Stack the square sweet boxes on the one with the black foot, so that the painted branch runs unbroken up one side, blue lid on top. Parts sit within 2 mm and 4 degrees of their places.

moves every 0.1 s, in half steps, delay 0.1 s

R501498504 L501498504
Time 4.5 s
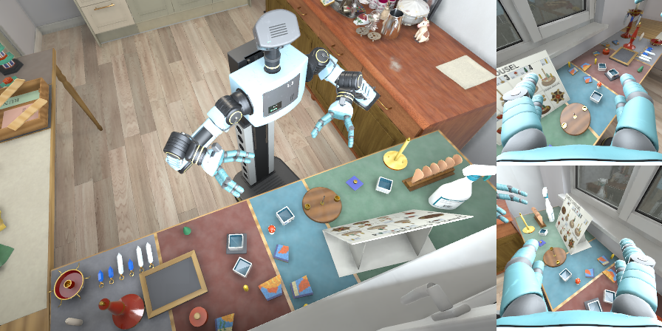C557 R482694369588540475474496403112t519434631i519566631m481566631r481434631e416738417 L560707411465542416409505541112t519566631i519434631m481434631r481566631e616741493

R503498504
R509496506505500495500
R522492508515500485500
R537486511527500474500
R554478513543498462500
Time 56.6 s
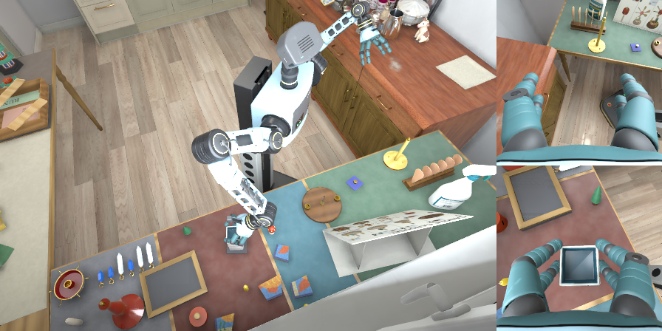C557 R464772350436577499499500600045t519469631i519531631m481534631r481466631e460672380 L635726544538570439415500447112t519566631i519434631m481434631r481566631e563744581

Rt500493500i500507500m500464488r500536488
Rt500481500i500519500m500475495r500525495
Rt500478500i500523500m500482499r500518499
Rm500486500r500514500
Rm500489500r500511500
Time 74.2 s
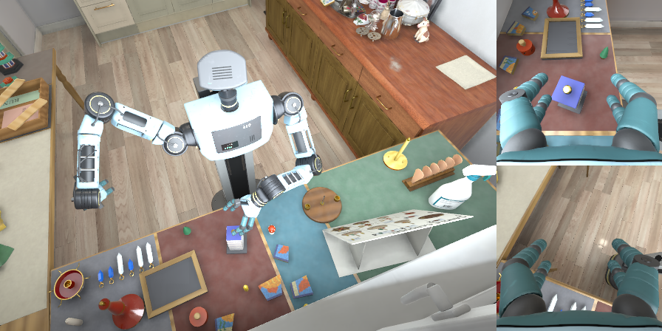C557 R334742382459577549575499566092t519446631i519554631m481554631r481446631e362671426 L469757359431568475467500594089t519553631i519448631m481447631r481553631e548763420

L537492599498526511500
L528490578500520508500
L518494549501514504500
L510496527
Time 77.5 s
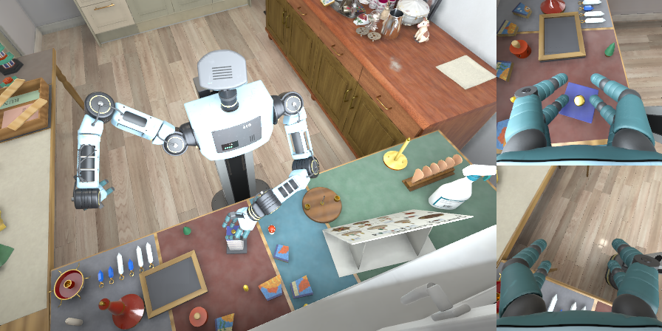C557 R334742382458577549575499566092t519446631i519554631m481554631r481446631e362671426 L464765349432570480473500596031t519524631i519476631m481476631r481524631e543760415

hold
Lt500494500i500505500m500506500r500495500
hold
Lt500494500
Lt500494500i500505500m500506500r500495500
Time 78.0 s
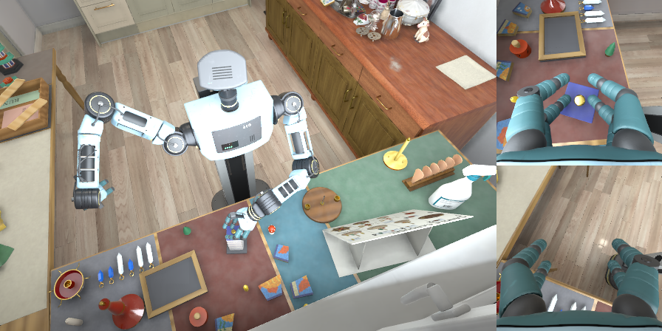C557 R334742382458577549575499566092t519446631i519554631m481554631r481446631e362671426 L464765349432570480473500596023t519519631i519480631m481480631r481521631e543760415

Lt500494500i500505500m500506500r500495500
Lt500494500i500505500m500506500
Lt500494500i500505500m500506500r500495500
Lt500494500i500505500m500501500r500501500
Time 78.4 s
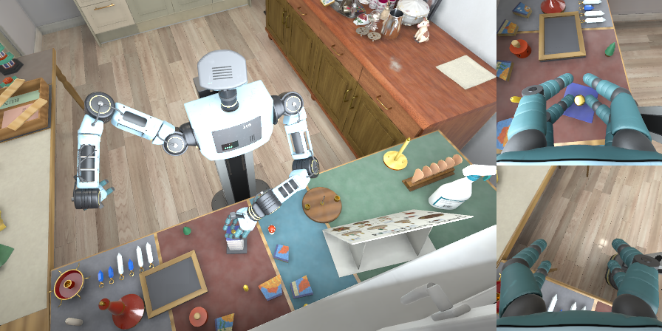C557 R334742382458577549575499566092t519446631i519554631m481554631r481446631e362671426 L465765349432570480473500596011t519512631i519485631m481485632r481517631e543760415

Lt500494500i500505500r500500499
Lt500495500i500505500m500500499r500500499
Li500505500r500499500
Li500505500r500500501
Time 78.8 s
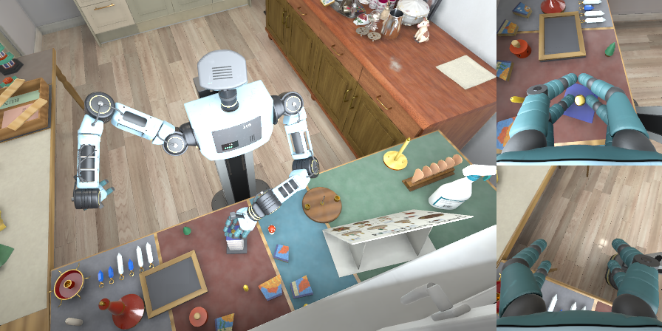C557 R334742382458577549575499566092t519446631i519554631m481554631r481446631e362671426 L464765349432570480473500596000t519505632i519490631m481485632r481518631e543760415

Li500505500r500500501
L501498504t500496498i500504498m500505498r500496498
L499498504t500495498i500504497m500506498r500494498
Lt500494498i500505497m500507498r500494498
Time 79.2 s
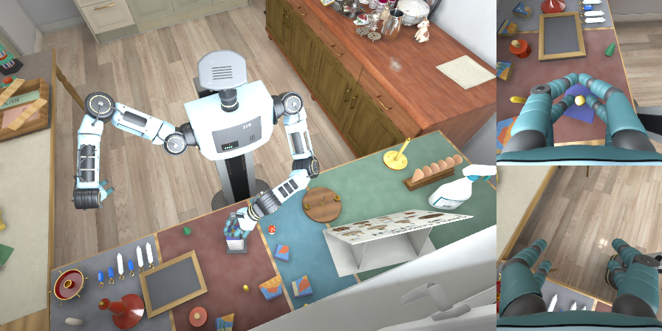C557 R334742382458577549575499566092t519446631i519554631m481554631r481446631e362671426 L464765349432570480473500596000t519505632i519492632m481486631r481517631e543760415

L499498504t500495498
L499500504
hold
Lt500497498i500505498
hold
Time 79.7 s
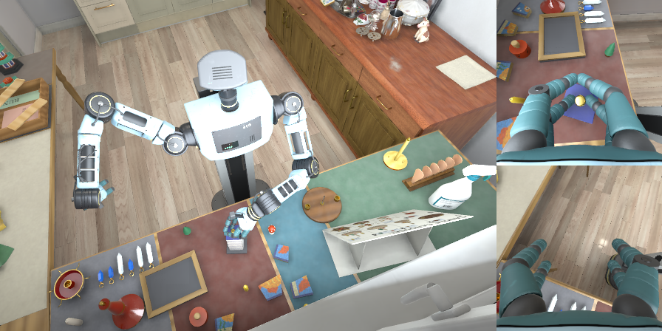C557 R334742382458577549575499566092t519446631i519554631m481554631r481446631e362671426 L464765349432570480473500596000t519504631i519491631m481487631r481517631e543760415

hold
Lt500500499i500502499m500503499r500497499
L501498504t500512501i500491500m500494500r500505500
Lt500525501i500479500m500484500r500513500
Lt500528500i500475500m500481500r500516500
Li500481500
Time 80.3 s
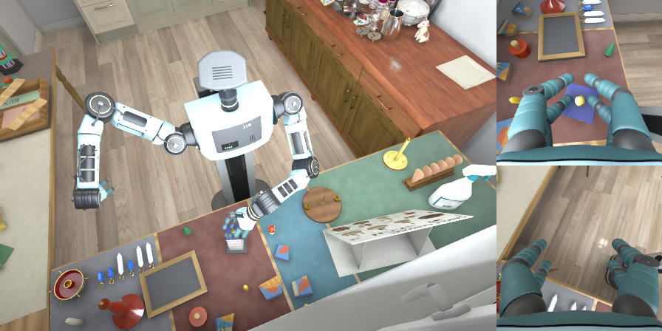C557 R334742382458577549575499566092t519446631i519554631m481554631r481446631e362671426 L464765349432570480473500596023t519520632i519480631m481479631r481523631e543761415

Lt500509499
Li500496500r500503500
Li500499500
Lt500499500
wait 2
L505488505t500512500i500488500m500488500r500512500
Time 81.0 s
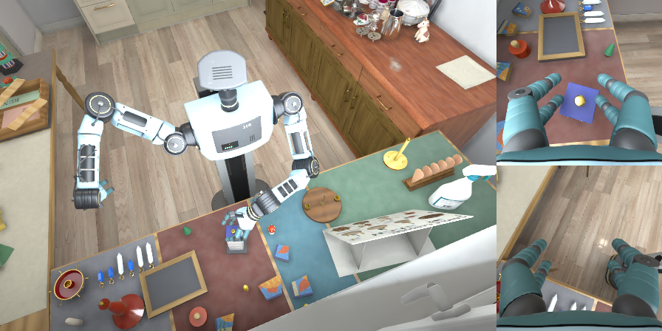C557 R334742382458577549575499566092t519446631i519554631m481554631r481446631e362671426 L464765349432570480473500596050t519533631i519467631m481467631r481533631e543761415

L508476509t500520500i500480500m500480500r500520500
L517458523500502500500
L525450544498504502500
L533458573499506506500e531516530
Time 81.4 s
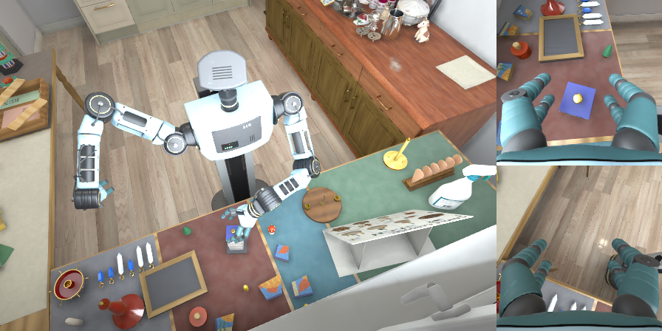C557 R334742382459577549575499566092t519446631i519554631m481554631r481446631e362671426 L465761351432570481473500596085t519551631i519450632m481450631r481550632e544760415

L538472596498508511500e538532555
L541480610499512513500e543538569
L541484612499514513500e543534571
L537486599498514511500
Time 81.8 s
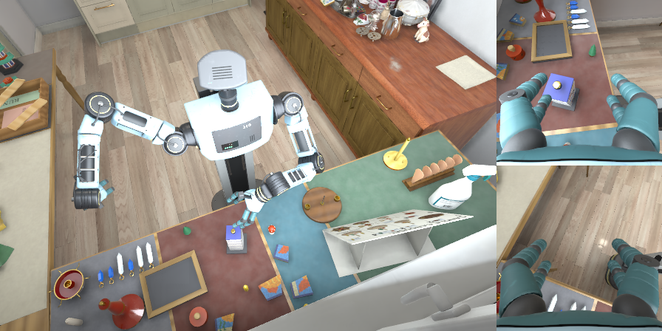C557 R334742382459577549576499566092t519446631i519554631m481554631r481446631e362671426 L471756366427566483477500597090t519553631i519447631m481448631r481553631e550764422

L528486578500512508500
L518490549
hold
L504500511
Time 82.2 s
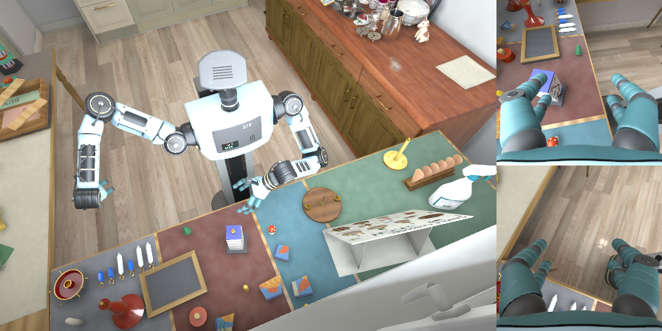C557 R334742382459577549575499566092t519446631i519554631m481554631r481446631e362671426 L476753377423563486483500598090t519553631i519447631m481448631r481553631e555767431

L501500506
hold
hold
hold
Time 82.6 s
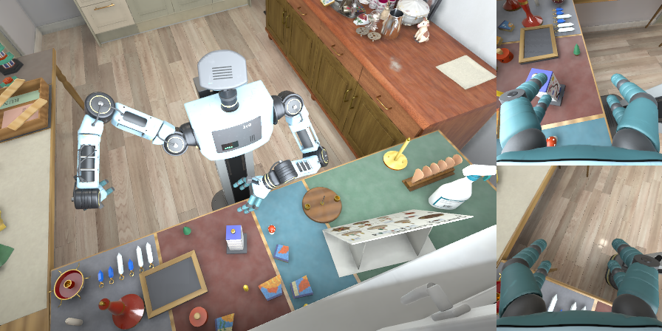C557 R334742382458577549575499566092t519446631i519554631m481554631r481446631e362671426 L476754378423563487483500599090t519553631i519447631m481448631r481553631e556767431

hold
hold
hold
hold
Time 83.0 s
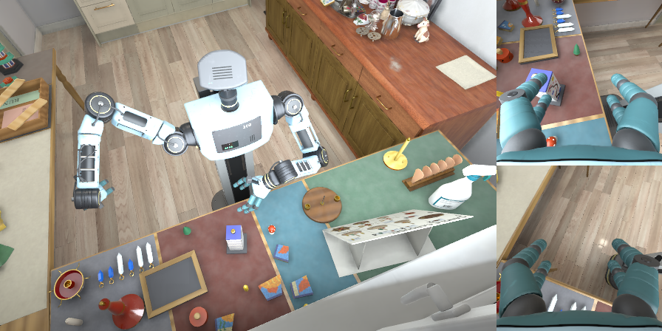C557 R334742382458577549575499566092t519446631i519554631m481554631r481446631e362671426 L476754378423563487483500599090t519553631i519447631m481448631r481553631e556767431

done
